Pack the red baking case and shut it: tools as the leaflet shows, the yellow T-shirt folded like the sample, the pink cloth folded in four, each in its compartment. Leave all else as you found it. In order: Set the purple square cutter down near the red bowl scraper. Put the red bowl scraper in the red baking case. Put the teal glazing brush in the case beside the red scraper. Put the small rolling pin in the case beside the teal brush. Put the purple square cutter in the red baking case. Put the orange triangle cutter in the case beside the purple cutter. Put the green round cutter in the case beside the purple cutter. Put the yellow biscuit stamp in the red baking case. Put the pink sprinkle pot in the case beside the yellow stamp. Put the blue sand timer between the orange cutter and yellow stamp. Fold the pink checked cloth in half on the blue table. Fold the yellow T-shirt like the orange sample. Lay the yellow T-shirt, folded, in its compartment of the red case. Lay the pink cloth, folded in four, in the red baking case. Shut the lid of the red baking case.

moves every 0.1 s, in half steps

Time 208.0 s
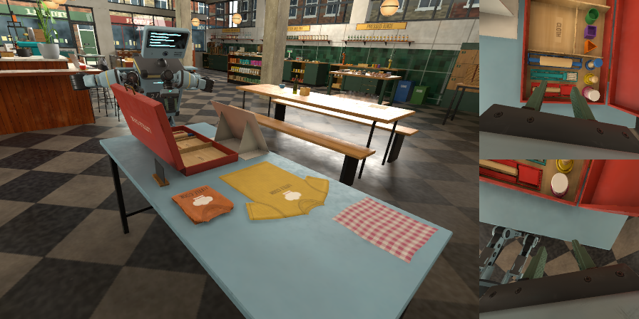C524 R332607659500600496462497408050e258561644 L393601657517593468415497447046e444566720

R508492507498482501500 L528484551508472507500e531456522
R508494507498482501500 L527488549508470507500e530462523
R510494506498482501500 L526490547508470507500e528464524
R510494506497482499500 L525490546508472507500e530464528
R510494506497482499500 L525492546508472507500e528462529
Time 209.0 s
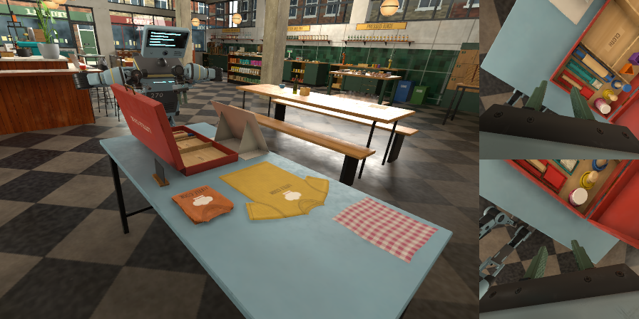C524 R337603662502600493496493400047e264559641 L407596682515598491457498410046e459551734

R511494508498482501500 L520498535503470505500e523474533
R511494508498480501500 L519498533501470506500e523482533
R511494508497480499500 L520498530496470506500
R511498508498482501500e513492494 L519502529496470504500
R513496507498482501500 L518500527495472503500
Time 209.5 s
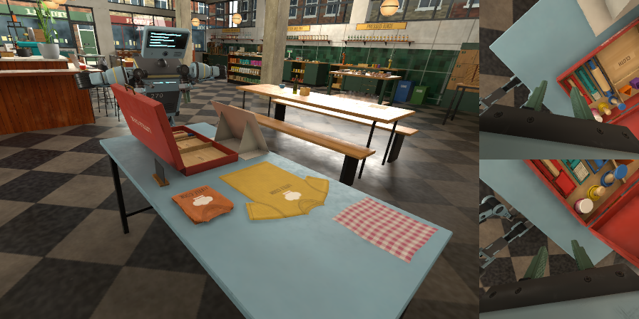C524 R340602664503600491514491401047e268558640 L412596691512599494484496401046e465547743

R511496508498482501500 L518502527496472504500
R511496508497482499500 L518500527496470504500
R513498507497482499500 L518500527496470504500
R513498507498482501500 L517500525496470504500
R513498507498482501500 L517500525496470504500
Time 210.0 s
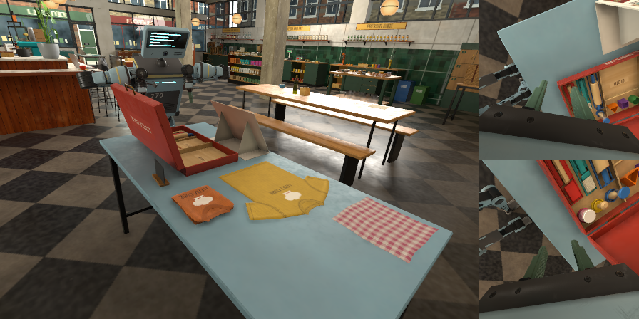C524 R343601666505599490531489405047e273557638 L417596698510599492513491401046e471548751

R513498507497482499500 L518500522495472503500
R511498508497482499500 L517500521495472503500
R511498508498482501500 L515500521496470504500
R513498509498482501500 L515500521496470504500e512492532
R515498508497482499500 L514500520496470504500e512492532
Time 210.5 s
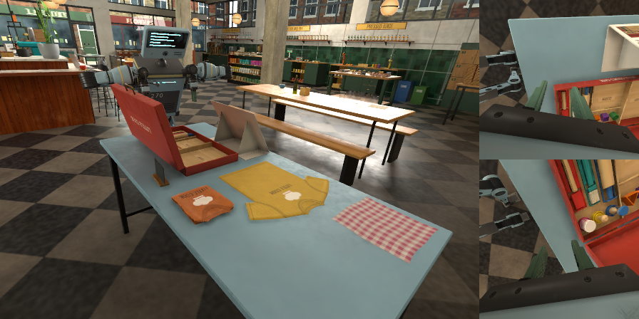C524 R347601669506599489547487413047e277556637 L422596704508599490540487409046e475548760

R513500509497482499500 L513500516495472503500e511500526
R510500506500486500500 L511500513496478502500
R506500504500490500500 L508500507496484502500
R504500503
L501500502500498500500
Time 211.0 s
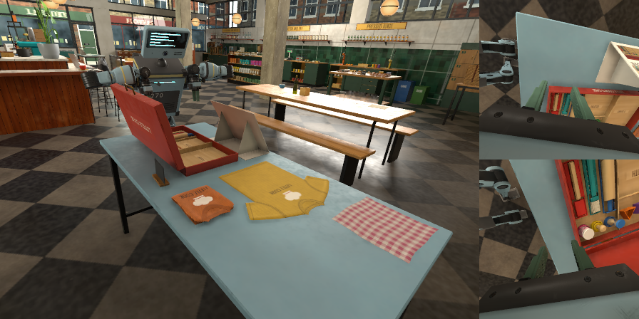C524 R349601670508599488556486419047e280556637 L424596707508599488556485419046e477548765

hold
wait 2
B500503500
B499507500
B498512500
B497516500
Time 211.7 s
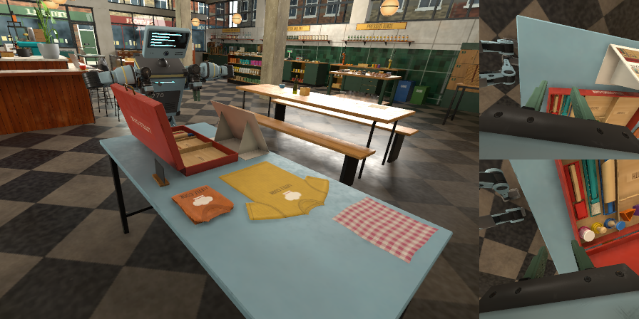C524 R351601672508599489556486419047e282556639 L426596709508599488556485419046e479548767

B496521500
L500500500 B496525500
B495528500
B495531500
B494534500
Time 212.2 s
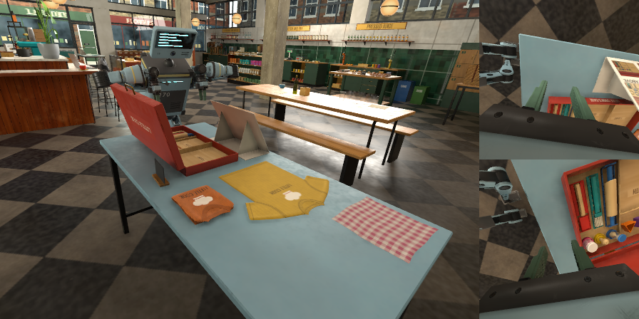C524 R360601681508599488556486419047e292556649 L435596718508599488556485419046e489548776

B494535500
B494536500
B494537500
B494536500
B494535500
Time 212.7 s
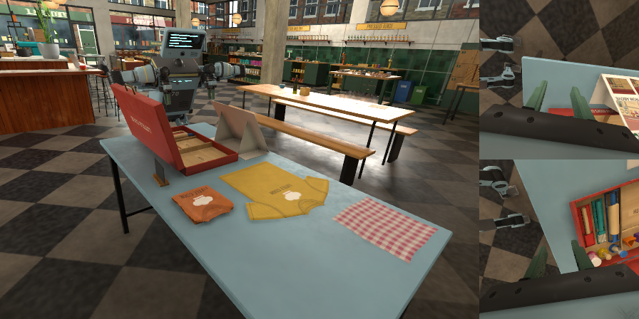C524 R376601696508599488556486419047e307556663 L451596733508599488556485419046e504548791

B494534500
B495532500
B495529500
B496525500
B497521500
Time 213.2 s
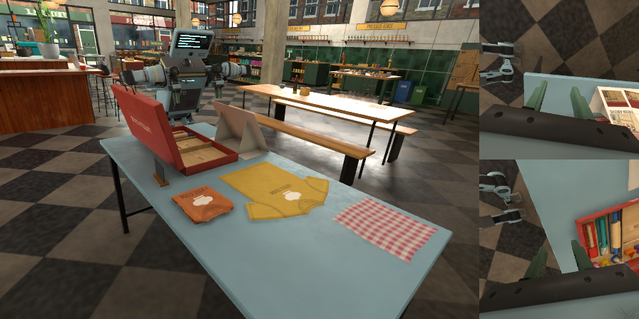C524 R388600709508599488556486419047e319556675 L463596745508599488556485419046e516548803

B497518500
B497513500
B498508500
hold
B500502499
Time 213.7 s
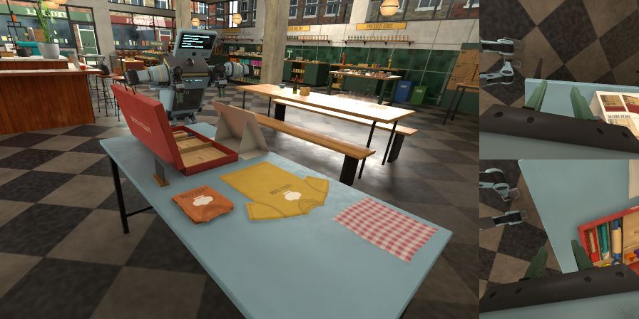C524 R393600713508599488556486419047e324556679 L467596750508599488556485419046e520548807

B501503496
B500505494
B500507491
B500509489
B500512486
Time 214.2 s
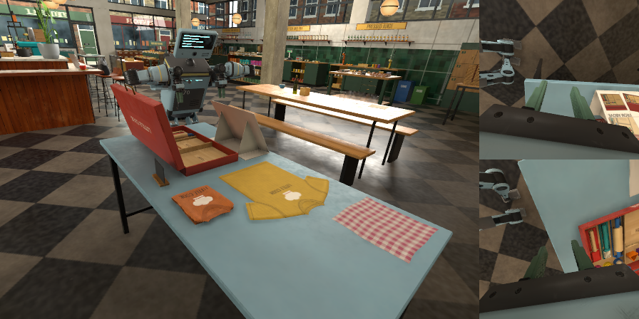C524 R392601714508599488554486417047e322556683 L468596749508599488554485417046e523548805

B500514483
B500515481
B501517479
B501519476
B500521473
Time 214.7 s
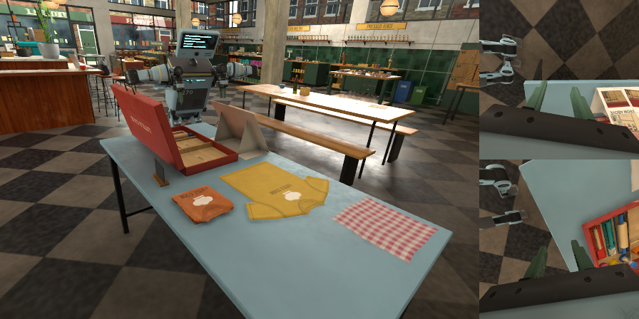C524 R392601718507599488548486413047e320556692 L470596747507599487548485413046e529548799

B500523472
B501524470
B501526467
B501528465
B501529464
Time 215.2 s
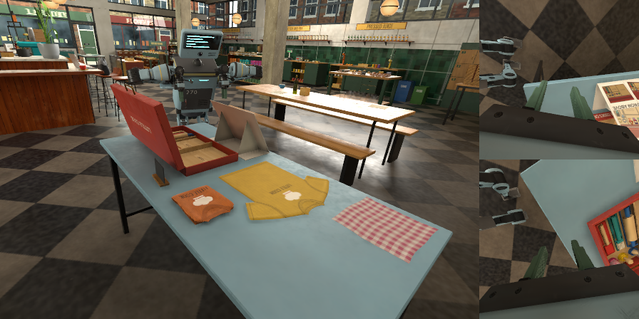C524 R393601725505599487537486408047e318556708 L474596744506599487537485408046e538548788

B501530462
B501532460
B501533458
B501534457
B502535456
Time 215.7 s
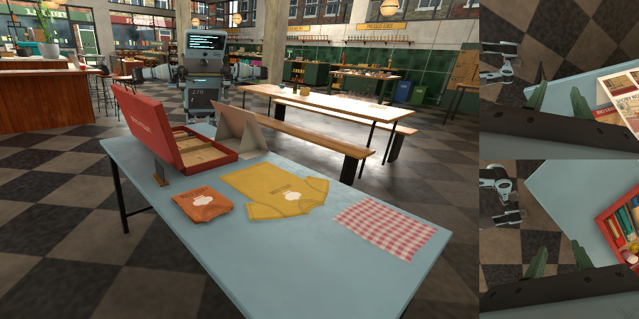C524 R394601733503599486522486403047e318556728 L477596740503599486522485404046e548548773

B502537455
B502537453
B501538452
B501539452
B502539451
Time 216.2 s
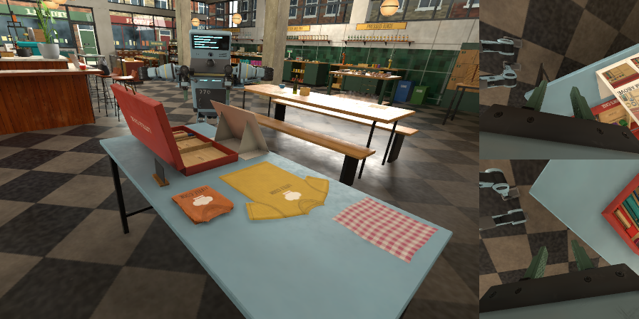C524 R397601741501599486506486401047e322556751 L480596734501599486506485401046e556548754

B502539451
B502539450
B502540450
B502540450
B502540450
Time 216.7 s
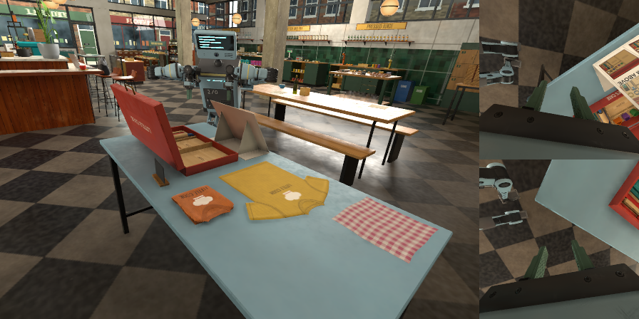C524 R403600751498599486485486402047e330556774 L483596727498599486485485402046e561548732

B502540450
B502540450
B501539450
B501539451
B502538452
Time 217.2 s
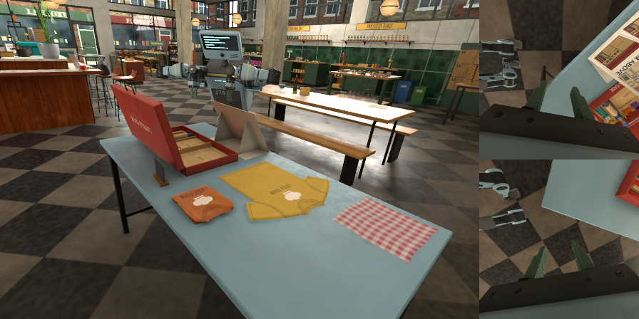C524 R410601758496599487469486406047e343556795 L484596720496599486469486406046e562548710

B502537453
B502537454
B501536455
B501535457
B501534458
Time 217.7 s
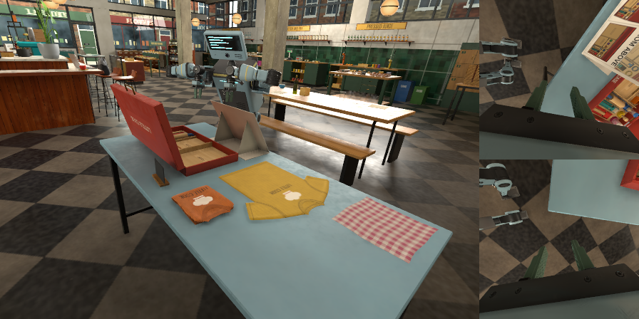C524 R418600764493599488451486414047e358556812 L484596713493599487451485414046e559548690

B501532459
B501531461
B501530463
B501529464
B501527466
